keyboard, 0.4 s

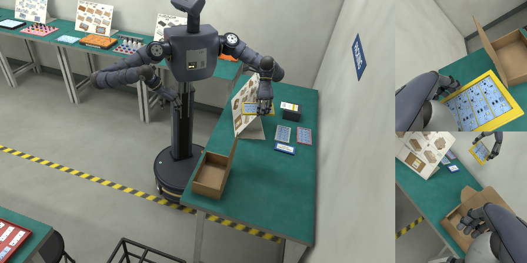R -100 813 1136, 0 100 0, 100 0 -2, 46, tips 15 16 124, 21 77 126, 4 77 125, -13 77 121, -27 79 109. L 350 812 1168, 1 100 7, 6 -7 100, 86, tips 15 1 125, 22 -98 126, 4 -100 125, -13 -99 122, -28 -96 107. Base. Camera 1956, 3 65 76, 100 -5 0

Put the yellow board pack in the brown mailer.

R> d1 x1 L> d1 w1 x15 B 0 0 -10.3
